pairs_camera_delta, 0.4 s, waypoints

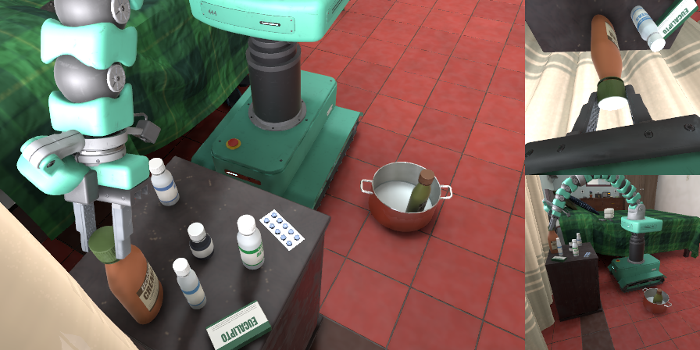R -202 89 522, -6 93 36, 96 15 -22, 39. Camera 1140, -8 -65 -76

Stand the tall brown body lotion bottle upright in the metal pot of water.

position x=-4 y=-40 z=-42 rotation rx=-0.1 ry=+0.1 rz=-0.1 grip=-3
